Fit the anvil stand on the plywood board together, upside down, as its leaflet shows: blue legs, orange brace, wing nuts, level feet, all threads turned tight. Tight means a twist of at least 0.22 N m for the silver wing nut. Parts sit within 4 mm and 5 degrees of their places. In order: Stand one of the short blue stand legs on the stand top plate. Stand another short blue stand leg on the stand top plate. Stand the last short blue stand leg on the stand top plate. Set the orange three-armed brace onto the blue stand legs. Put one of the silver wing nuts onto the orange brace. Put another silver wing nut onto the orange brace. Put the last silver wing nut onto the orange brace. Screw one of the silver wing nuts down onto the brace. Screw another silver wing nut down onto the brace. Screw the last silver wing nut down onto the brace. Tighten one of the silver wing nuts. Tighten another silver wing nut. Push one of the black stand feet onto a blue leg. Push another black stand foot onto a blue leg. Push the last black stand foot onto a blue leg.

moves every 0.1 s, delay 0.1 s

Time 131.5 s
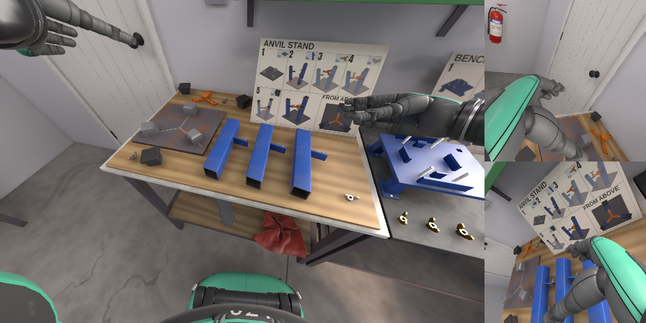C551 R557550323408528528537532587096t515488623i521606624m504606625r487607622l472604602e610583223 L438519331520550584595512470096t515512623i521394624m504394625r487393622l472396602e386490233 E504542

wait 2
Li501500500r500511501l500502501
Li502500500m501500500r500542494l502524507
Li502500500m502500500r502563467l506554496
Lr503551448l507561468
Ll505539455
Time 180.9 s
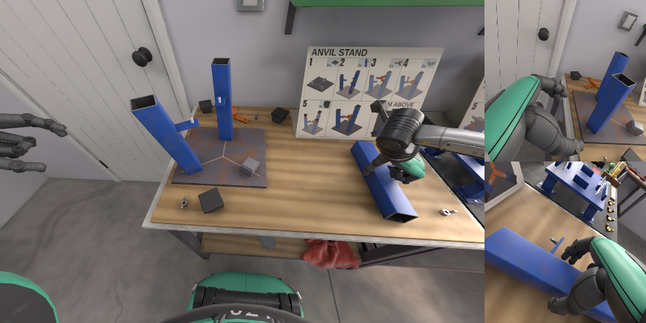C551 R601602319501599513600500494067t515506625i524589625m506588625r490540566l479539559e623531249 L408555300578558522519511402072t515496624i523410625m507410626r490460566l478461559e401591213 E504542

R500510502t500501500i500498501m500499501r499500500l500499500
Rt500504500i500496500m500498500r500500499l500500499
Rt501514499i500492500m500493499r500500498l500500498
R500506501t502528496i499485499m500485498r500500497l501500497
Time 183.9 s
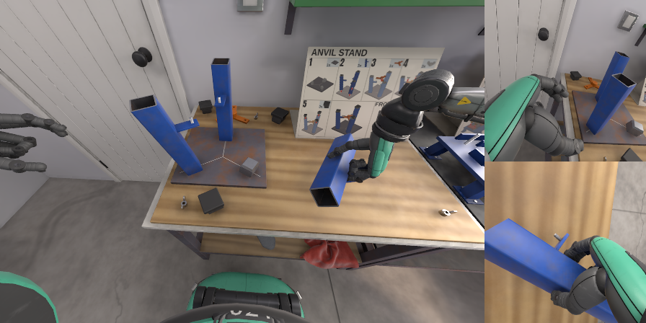C551 R561587318442574535552566446044t515519624i523578625m507578625r490543556l478542551e623529248 L408555300578558522519511402072t515496624i523410625m507410626r490460566l478461559e401591213 E504542

R471484493495509516500
R471481492494508516500t504536488m499478492
R470480492493508517500
R470480492493508517500
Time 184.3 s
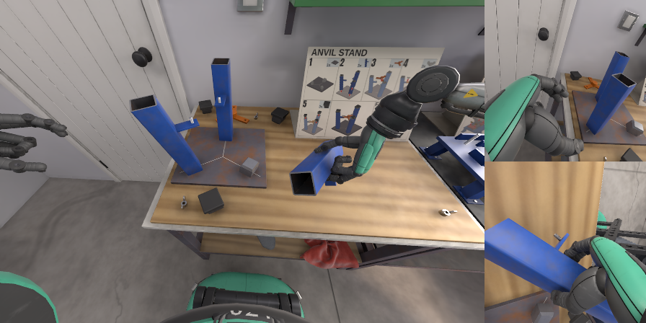C551 R548581316431562538527570435044t516519624i523578625m507578625r490543556l478542551e623529248 L408555300578558522519511402072t515496624i523410625m507410626r490460566l478461559e401591213 E504542

R470479492492508516500
R471477491492507516500
R472475491491506516500e499497502
R473474490490506516500e498497503
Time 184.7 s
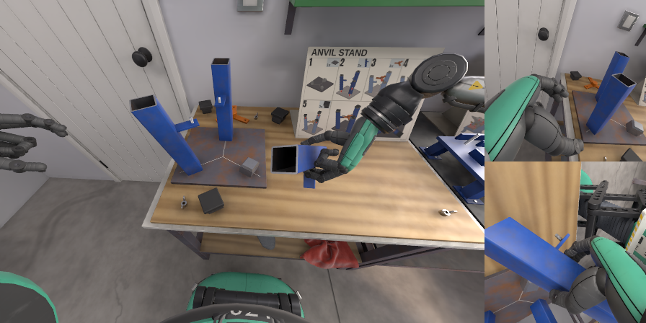C551 R536573313424551540506567426044t518519624i523578625m507578625r490543556l478542551e623530249 L408555300578558522519511402072t515496624i523410625m507410626r490460566l478461559e401591213 E504542

R473473489490505516500t500536488e499499502
R473473489489505516500
R474472489489505515500
R476471489489504515500
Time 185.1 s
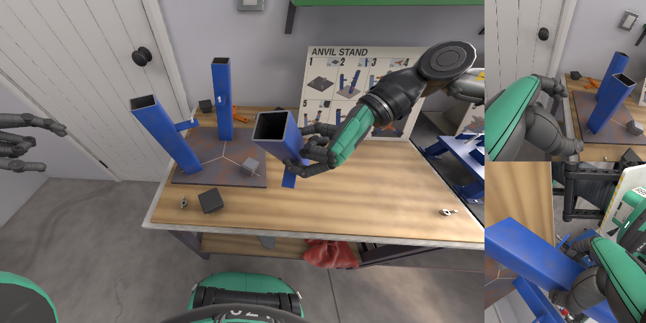C551 R524562309417539539485553416044t519519624i524578625m507577625r490543556l478542551e622529250 L408555300578558522519511402072t515496624i523410625m507410626r490460566l478461559e401591213 E504542

R478470489488503515500t498536488
R479469489487503515500
R479469489487503514500
R480469489487502514500
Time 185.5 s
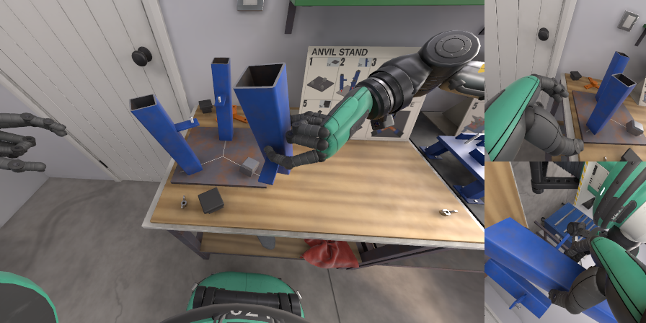C551 R512548304412527538470529409044t519519624i524578625m507577625r490543556l478542551e622529252 L408554300578558522519511402072t515496624i523410625m507410626r490460566l478461559e401591213 E504542

R482469489487502514500
R484469490486502514500t497536488i499478496
R485469491486501513500e498501505
R486469491485501513500e497499505
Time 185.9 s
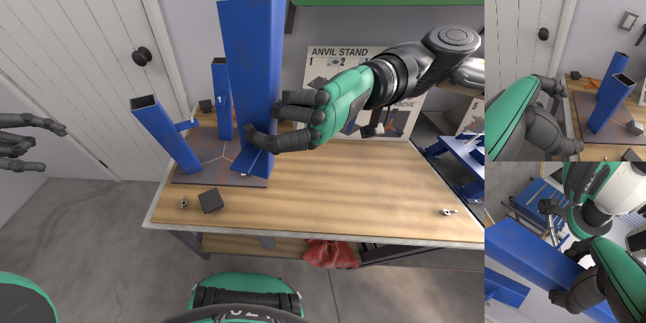C551 R504535299408517536464503407044t519519624i525577625m507577625r490543556l478542551e621530254 L408554300578558522519511402072t515496624i523410625m507410626r490460566l478461559e401591213 E504542

R487469492485500513500
R488469492485500512500
R489471493484500512500t497538487i497481495m498480493
R490471495484500512500
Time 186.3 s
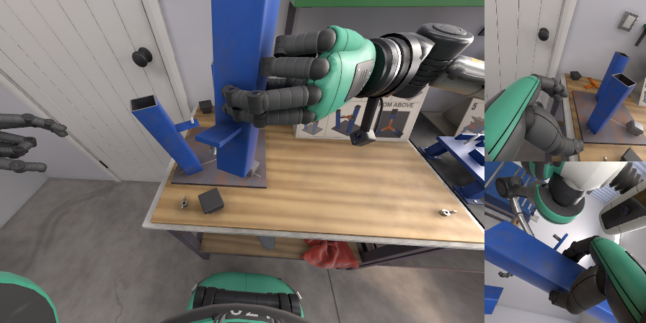C551 R499523296406509534465475410044t518518625i525576626m508576624r490543556l478542551e619531257 L408555300578558522519511402072t515496624i523410625m507410626r490460566l478461559e401591213 E504542

R492472496484500511500
R493472497484500510500
R493473498484500510500
R493475499484499509500
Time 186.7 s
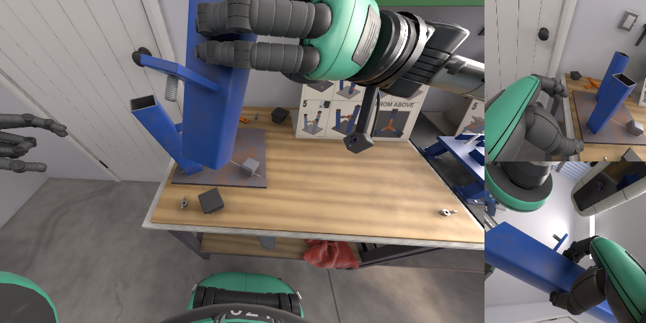C551 R495511295405503532471449419044t516517624i525575625m507575624r490543556l478542551e618534260 L408555300578558522519511402072t515496624i523410625m507410626r490460566l478461559e401591213 E504542

R494477500483499509500e496504507
R494479502482500508500t500539487i498484497m498483494
R494481503482499507500
R495482504483499507500
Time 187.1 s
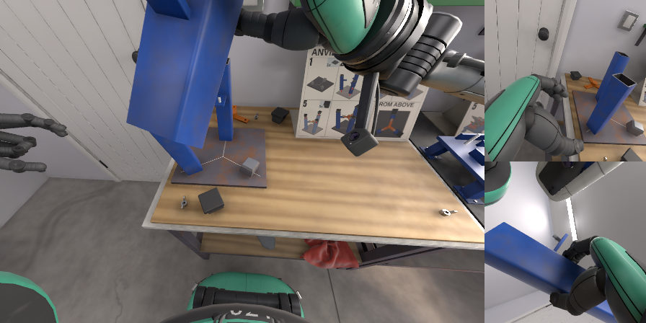C551 R492502296405500531479426436044t515516624i525574625m507575624r490543556l478542551e616536263 L408555300578558522519511402072t515496624i523410625m507410626r490460566l478461559e401591213 E504542

R495484505482499506500
R494486506482499505500
R494489507482499504500
R494491508481499503500
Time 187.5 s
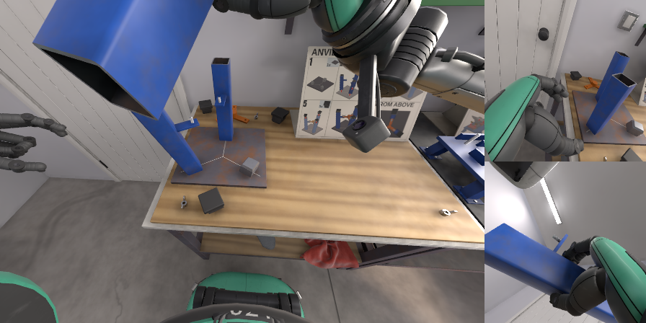C551 R490497298404501529486412455044t515515624i524574625m506574624r490543556l478542551e613539266 L408555300578558522519511402072t515496624i523410625m507410626r490460566l478461559e401591213 E504542

R494493509481499502500t502541487e494510507
R493496510482499501500e492510508
R493499510482499500500e491513508
R492501510482499499500
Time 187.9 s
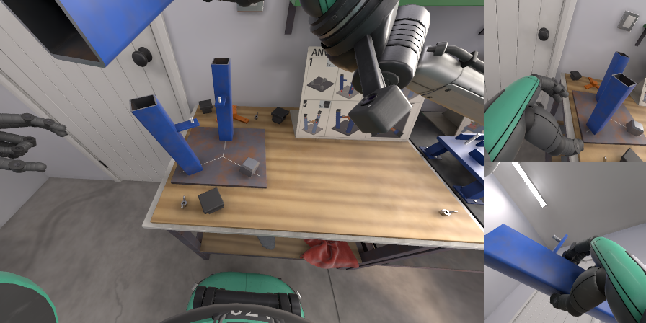C551 R486496303404508526488402485044t514515624i524573625m506573624r490543556l478542551e609545270 L408555300578558522519511402072t515496624i523410625m507410626r490460566l478461559e401591213 E504542

R492503510482498498500
R492505510482497497500
R493508510482497497500t504541487m500485495e470546508
R493510510482497496500e472541507
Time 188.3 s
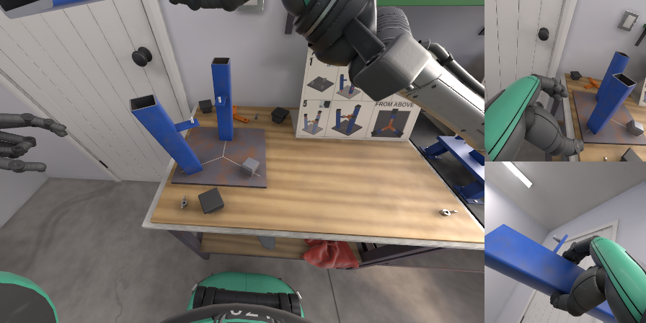C551 R482499308403518519484402512044t514514624i524573625m506573624r490543556l478542551e600558274 L408555300578558522519511402072t515496624i523410625m507410626r490460566l478461559e401591213 E504542

R493512510483497495500e483518505
R493512509483496495500e493502505
R494514507483496494500e497496504
R494516507484495493500
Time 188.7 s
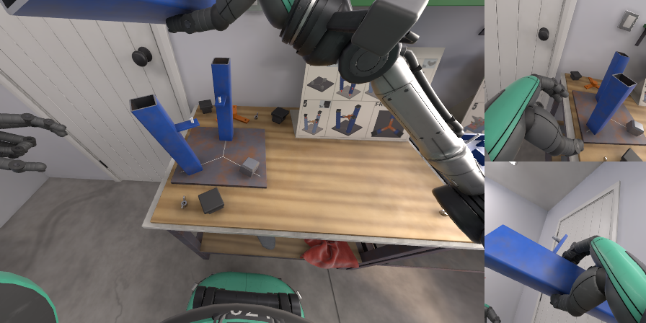C551 R479505311404528508476409534044t514514624i524573625m507573624r490543556l478542551e595563276 L408555300578558522519511402072t515496624i523410625m507410626r490460566l478461559e401591213 E504542

R496512504488495495500t506542487
R499504502494498498500
hold
hold
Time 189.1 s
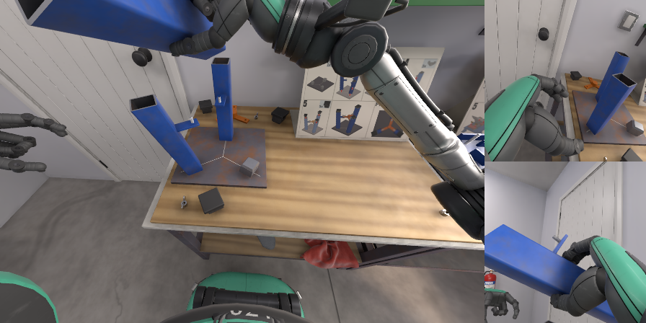C551 R477512313406535497468419548044t514514624i524573625m507573624r490543556l478542551e595561277 L408555300578558522519511402072t515496624i523410625m507410626r490460566l478461559e401591213 E504542

R501497498
hold
hold
hold
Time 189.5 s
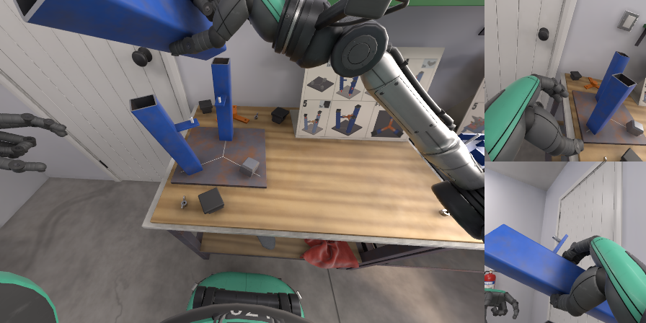C551 R477511313406535497468419548044t514514624i524573625m507573624r490543556l478542551e595561277 L408555300578558522519511402072t515496624i523410625m507410626r490460566l478461559e401591213 E504542

hold
R501497498t507542487i498486497m499485495
hold
hold
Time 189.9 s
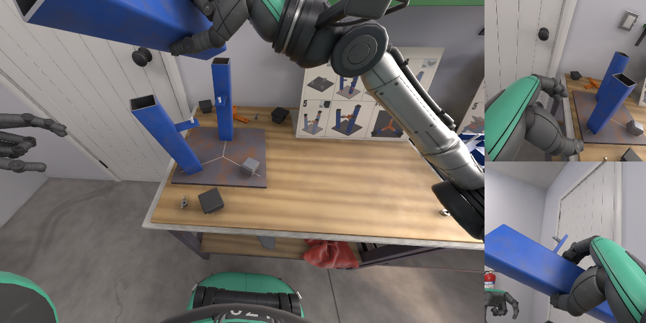C551 R477511313406535497468418548044t515514624i524573625m506573624r490543556l478542551e595561277 L408555300578558522519511402072t515496624i523410625m507410626r490460566l478461559e401591213 E504542

hold
R499505501493497497500
R498514504487494494500
R498519505484492493500
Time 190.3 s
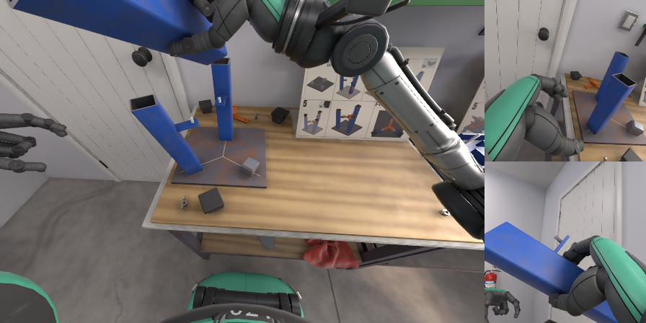C551 R476514313408538492464423553044t517514624i523573625m506573624r490543556l478542551e594561277 L408555300578558522519511402072t515496624i523410625m507410626r490460566l478461559e401591213 E504542

R500519505484491493500
R502519504484491494500
R504519504485491495500t504543486m499486495
R507519504485490495500
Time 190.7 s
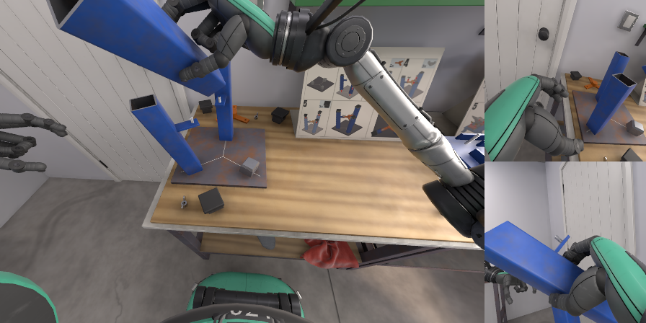C551 R477524315414542470450441563044t516514624i523573625m506573624r490543556l478542551e591564278 L408555300578558522519511402072t515496624i523410625m507410626r490460566l478461559e401591213 E504542

R509518504485490496500
R511518504485489497500
R513519505485489497500
R516519506485489499500
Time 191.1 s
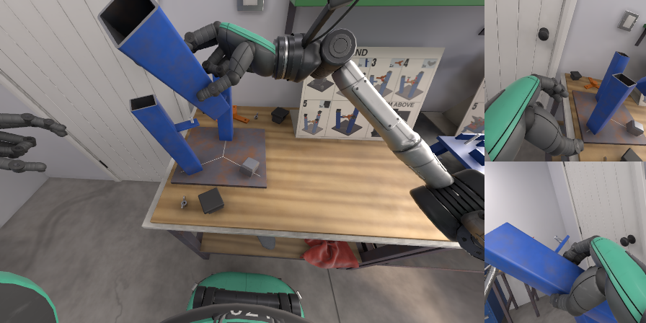C551 R480532316422538451438457566044t514515624i523574625m505573624r490543556l478542551e589567277 L408555300578558522519511402072t515496624i523410625m507410626r490460566l478461559e401591213 E504542

R519519506484489500500
R522519506485489501500
R524520506485489503500
R528521507485490505500
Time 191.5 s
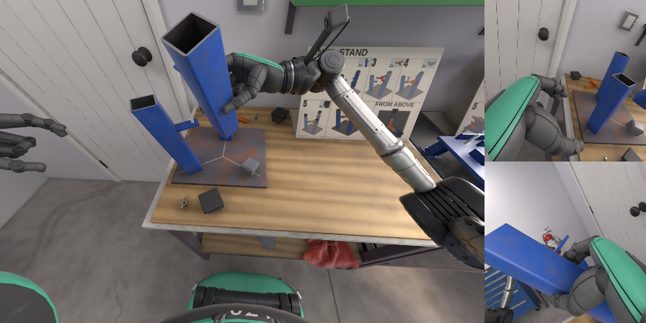C551 R488540318432525431427473563044t513515624i523574625m505574624r490543556l478542551e587571276 L408555300578558522519511402072t515496624i523410625m507410626r490460566l478461559e401591213 E504542

R531522507485490505500e499508495
R533524507485491506500t509542486i499484496e499508495
R532525507486492507500e497509495
R527523506488493506500
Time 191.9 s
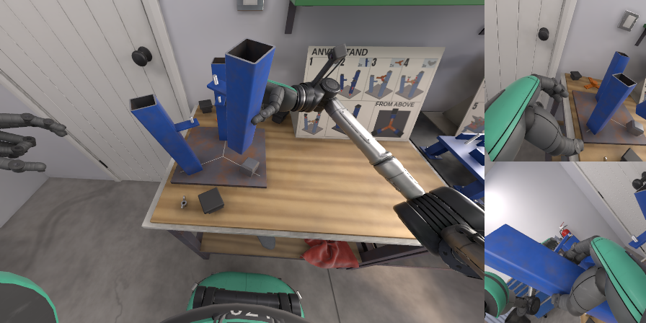C551 R502550321441502419420481557044t513516624i523574625m505574624r490543556l478542551e586575273 L408555300578558522519511402072t515496624i523410625m507410626r490460566l478461559e401591213 E504542

R519519504492495505500
R510513501495497503500e490508498
R503507500e490507498
R500502499
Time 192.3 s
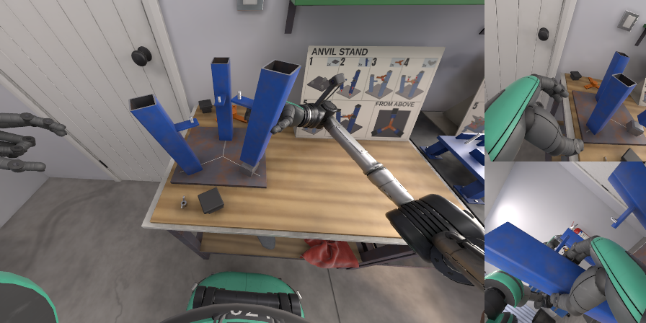C551 R511559323447487416418482554044t514516624i523574625m505574624r490543556l478542551e583579272 L408554300578558522519511402072t515496624i523410625m507410626r490460566l478461559e401591213 E504542

hold
hold
hold
R499500499
R498504498501500500500
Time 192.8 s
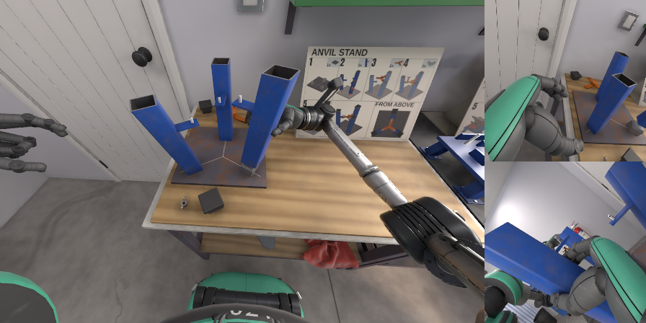C551 R511560324448486416418483554044t514516624i522575625m505574624r490543556l478542551e581580272 L408555300578558522519511402072t515496624i523410625m507410626r490460566l478461559e401591213 E504542

R497507498502501500500
R497509499502501500500
R498509499
R498509499501501500500
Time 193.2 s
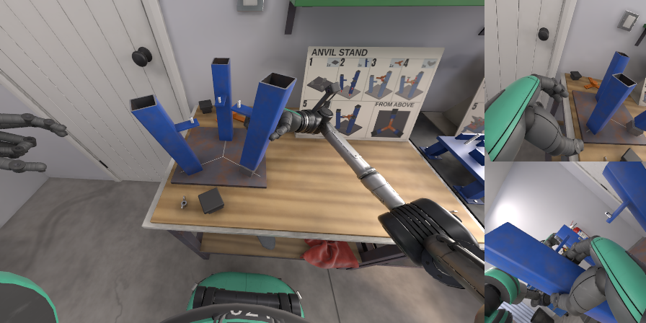C551 R510564324447488416418482554044t514516624i522575625m505574624r490543556l478542551e581581271 L408555300578558522519511402072t515496624i523410625m507410626r490460566l478461559e401591213 E504542

R497511500
R497514501
R497516501
R497516501
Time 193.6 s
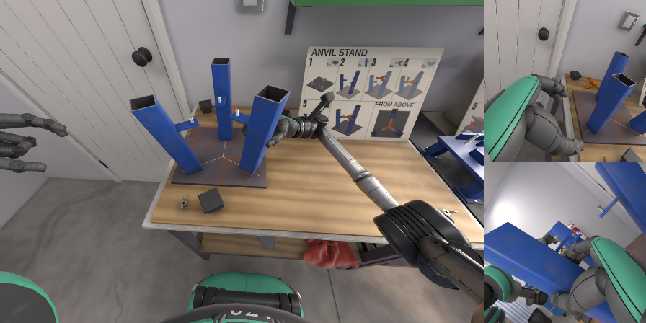C551 R509570324446489416419481555044t515516624i522575625m505574624r490543556l478542551e579582271 L408555300578558522519511402072t515496624i523410625m507410626r490460566l478461559e401591213 E504542

R498512500
R499507500
hold
hold
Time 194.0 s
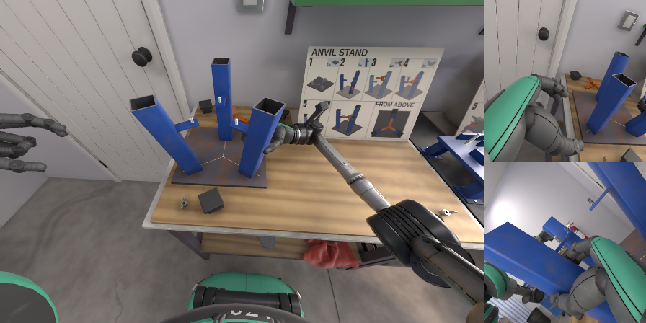C551 R508576325446489416419481555044t515516624i523575625m505574624r490543556l478542551e576583272 L408555300578558522519511402072t515496624i523410625m507410626r490460566l478461559e401591213 E504542

R499499499500500499500
hold
hold
R500498499500500500500
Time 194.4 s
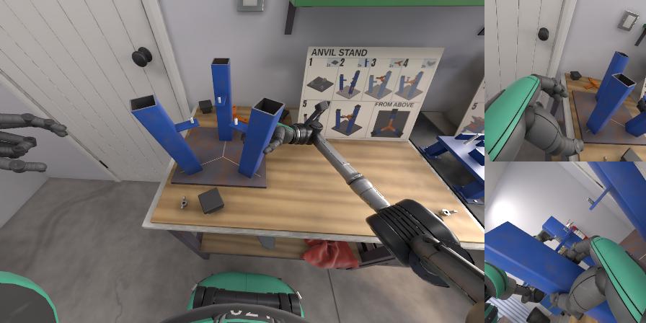C551 R508576325446489416418481555044t515516624i523575625m505575624r490543556l478542551e576583272 L408555300578558522519511402072t515496624i523410625m507410626r490460566l478461559e401591213 E504542

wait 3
R499499499t505536490i499485497m500486496
Rt502515498i500494499m500494499
Rt500499500i500501500m500501500
Rt500499500i500501500
Rt500499500i500502500m500502500
R500500499t500499500i500502500m500502500
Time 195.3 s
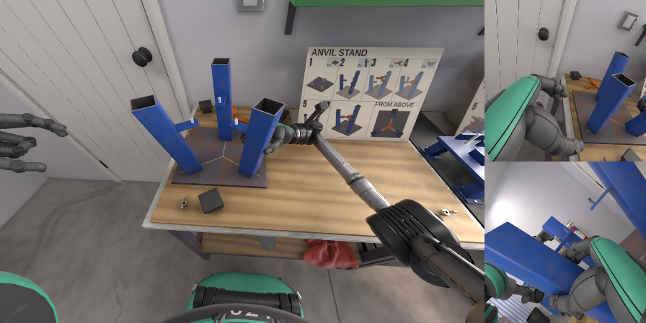C551 R508576325446489416418481555048t515513624i523576625m505576624r490543556l478542551e576583272 L408555300578558522519511402072t515496624i523410625m507410626r490460566l478461559e401591213 E504542

Rt501497499i500504500m500504500r500500501
Rt500491499i500510500m500510500r500499502l500499501
R500500500t500493500i500508500m501509501r500498507l501498505
Rt500497501i501505500m501505501l500498504
Ri501502500m501502501r500499510l501498506
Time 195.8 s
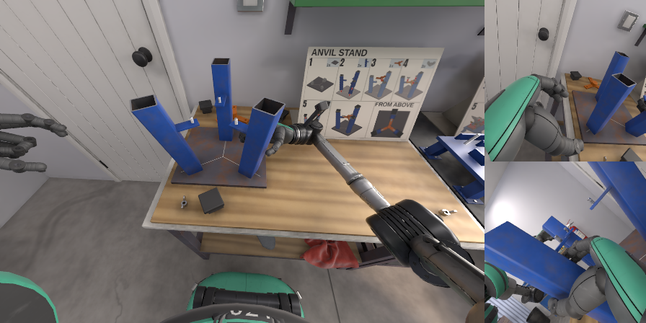C551 R508576325446489416418482555064t515506624i523585625m505585625r490541558l478541552e576583272 L408555300578558522519511402072t515496624i523410625m507410626r490460566l478461559e401591213 E504542

R502500502500502500500t500499500i501503500m500503500r500500509
R505501506499504500500t500499500i500502500m500502500r499500508l501500504
R510499511498507500500t500497500i500503500m500503500r500500501l500500502
R515496515497511500500
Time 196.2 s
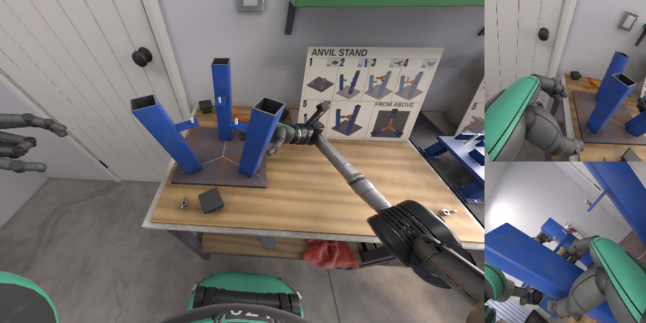C551 R509577326444489418420482557068t515505624i524588625m506588625r490540570l479539558e577583272 L408555300578558522519511402072t515496624i523410625m507410626r490460566l478461559e401591213 E504542

R522488516497512499500
R527479513498510498500r500500498
R531469508499508497500r500500498
R534461503499505495500r500500498
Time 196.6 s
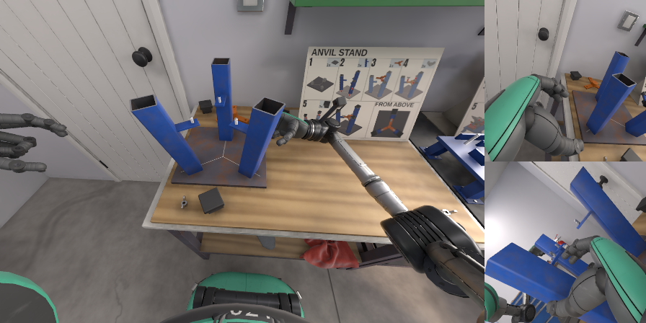C551 R519570333430487429431486571072t515503625i524590625m506590626r490540568l479539559e586582268 L408555300578558522519511402072t515496624i523410625m507410626r490460566l478461559e401591213 E504542

R536456498500504493500e533480493
R536454495501503492500e534477493
R536454492501504491500e533475491
R536455491501505489500
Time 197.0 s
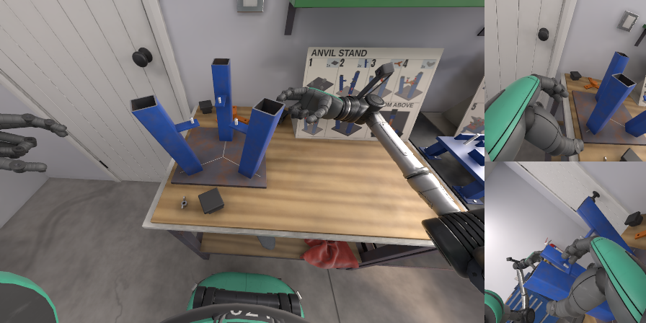C551 R534551333425496434434493575072t515503625i524590625m506590626r490540566l479539559e601572264 L408555300578558522519511402072t515496624i523410625m507410626r490460566l478461559e401591213 E504542

R536454489502507488500
R534455486503508487500
R534454484503509487500
R534454482502510486500
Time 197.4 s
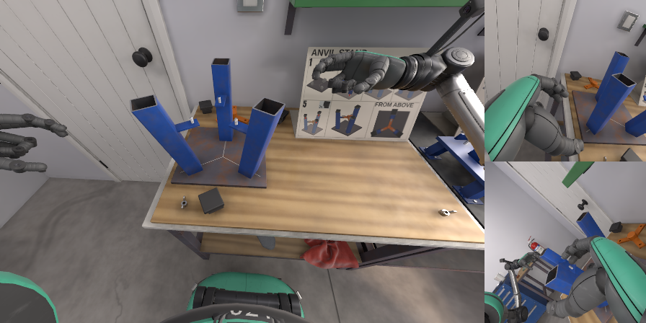C551 R547535329419510442441501581072t515503625i524590625m506590626r490540566l479539559e611563260 L408555300578558522519511402072t515496624i523410625m507410626r490460566l478461559e401591213 E504542

R533454481502512487500e525465476
R532454480503514488500
R530457480503514490500
R527462481502513492500
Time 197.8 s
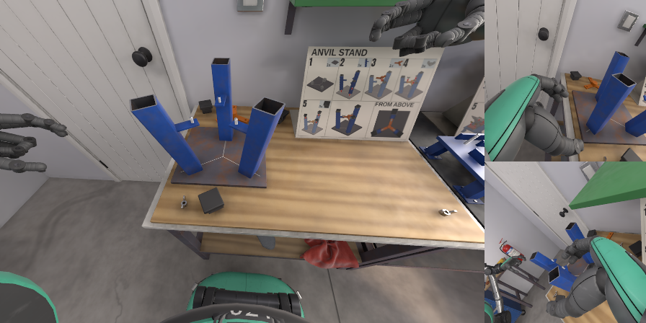C551 R563513320413530460461508592072t515503625i524590625m506590626r490540566l479539559e623545247 L408555300578558522519511402072t515496624i523410625m507410626r490460566l478461559e401591213 E504542

R520471486502510495500
R513481491502507497500
R507491496
hold
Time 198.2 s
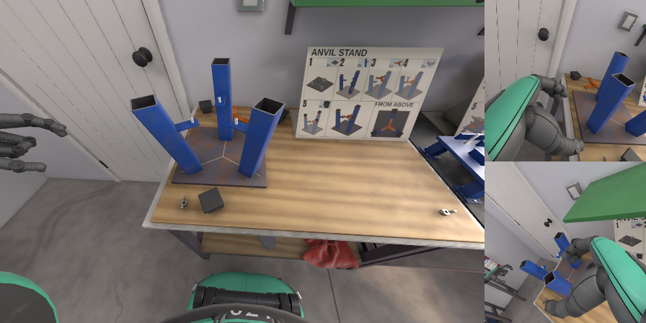C551 R570503316411537473474507596072t515503625i524590625m506590626r490540566l479539559e626540242 L408555300578558522519511402072t515496624i523410625m507410626r490460566l478461559e401591213 E504542

R500499500500500500500
hold
hold
Rt500499500i499502500m500497499
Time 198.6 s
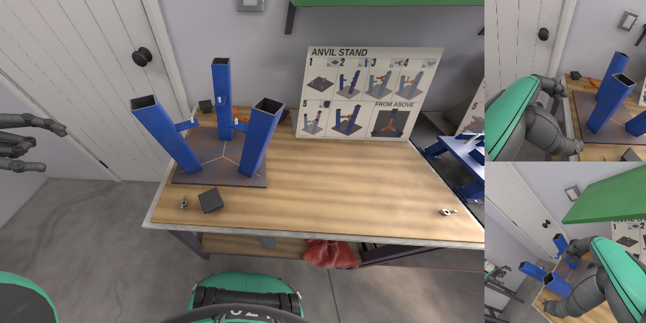C551 R571502315411538474475507596072t515503625i524590625m506590626r490540566l479539559e626540241 L408555300578558522519511402072t515496624i523410625m507410626r490460566l478461559e401591213 E504542

Rt500495500i497507500m499479493
Rt500490500i494512500m499463476
R500500500t500487499i494512499m500461462
Rt500490498i494508498m501476462
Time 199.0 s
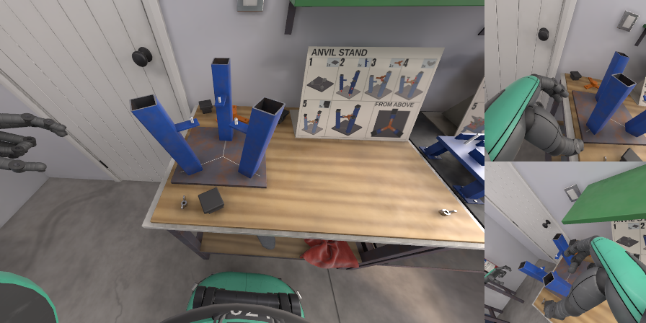C551 R571502315411537474475507596070t515495625i520601626m505559609r490540566l479539559e626540241 L408555300578558522519511402072t515496624i523410625m507410626r490460566l478461559e401591213 E504542

Ri498503499m501490474
Ri498501499
Rm500500494
hold
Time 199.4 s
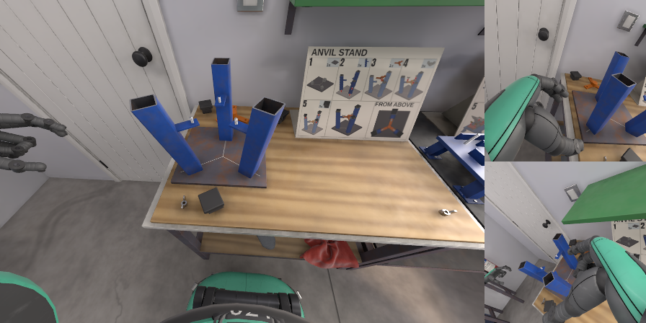C551 R571502315411537474475507596071t515488623i515605624m506543576r490540566l479539559e626540241 L408555300578558522519511402072t515496624i523410625m507410626r490460566l478461559e401591213 E504542

Ri500501500m500500499 B499500504
B498499514
B497498525
B495497536
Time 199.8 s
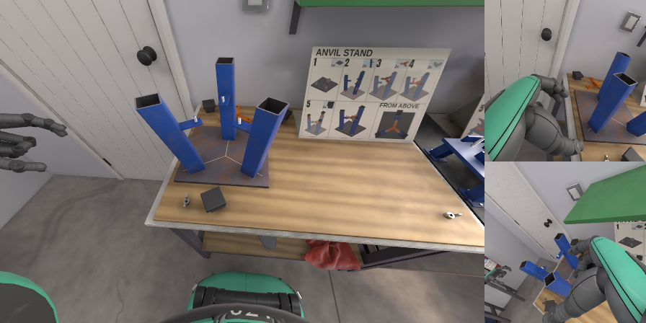C551 R571502315411537474475507596072t515488623i515606624m506543574r490540566l479539559e626540241 L408555300578558522519511402072t515496624i523410625m507410626r490460566l478461559e401591213 E504542

B493496547
B492495556
B491494563
B490493570
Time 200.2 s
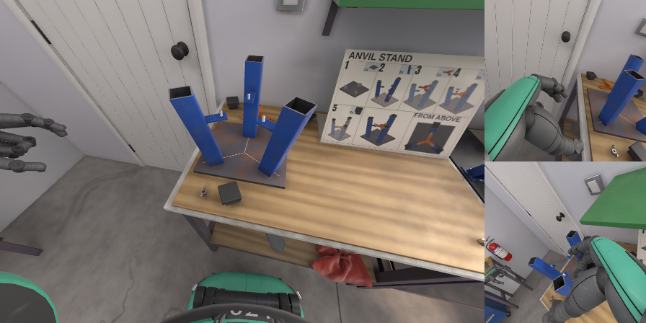C551 R571502315411537474475507596072t515488623i515606624m506543575r490540566l479539559e626540241 L408555300578558522519511402072t515496624i523410625m507410626r490460566l478461559e401591213 E504542

B490493575
B490493577
B489493578
B489493578
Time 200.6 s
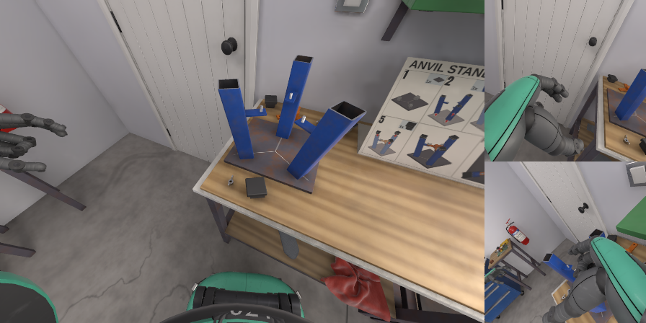C551 R571502315411537474475508596072t515488623i515606624m506543575r490540566l479539559e626540241 L408555300578558522519511402072t515496624i523410625m507410626r490460566l478461559e401591213 E504542

B490493575
B491493570
B491494564
B492495557
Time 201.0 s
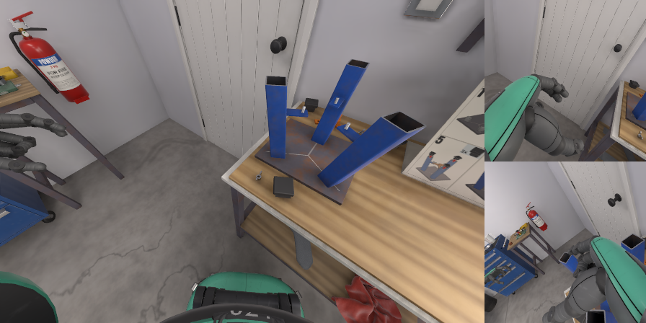C551 R571502315411537474475507596072t515488623i515606624m506543575r490540566l479539559e626540239 L408555300578558522519511403072t515496624i523410625m507410626r490460566l478461559e401591216 E504542

B493496548
B495497538
B496498526
B498498515
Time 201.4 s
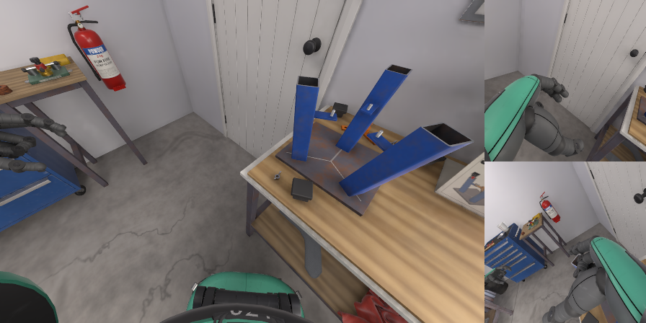C551 R571502315411538474475507596072t515488623i515606624m506543575r490540566l479539559e626540240 L408555300578558522519511403072t515496624i523410625m507410626r490460566l478461559e401591215 E504542

hold
hold
hold
hold
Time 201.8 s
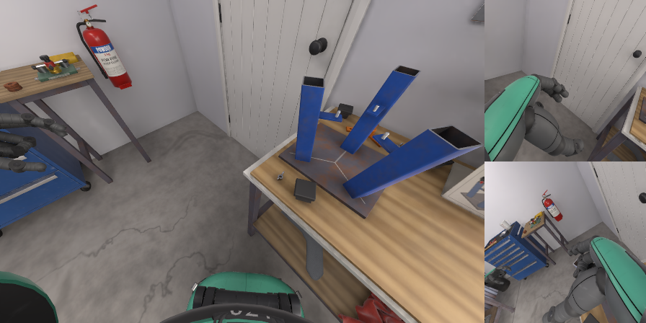C551 R571502315411537474475507596072t515488623i515606624m506543575r490540566l479539559e626540241 L408555300578558522519511403072t515496624i523410625m507410626r490460566l478461559e401591213 E504542

hold
hold
hold
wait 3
R500505501e498510506 L500504500e501505501
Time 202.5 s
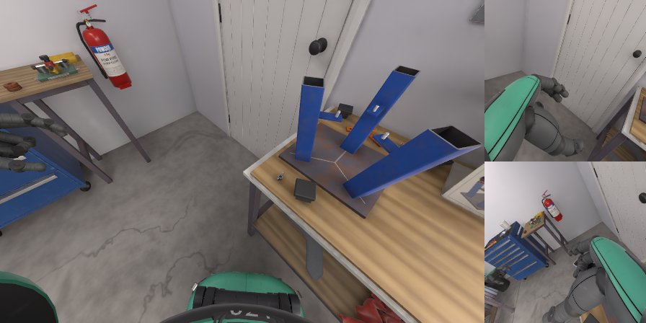C551 R571502315411537474475507596072t515488623i515606624m506543575r490540566l479539559e626540241 L408555300578558522519511402072t515496624i523410625m507410626r490460566l478461559e401591213 E504542

R500514502e497525513 L500513501e502514503
R500523503499500500500e496537517 L500522502499500500500e502522505
R500526503e496540517 L500526502e503526505
R500525501e496539515 L500525501e504526504
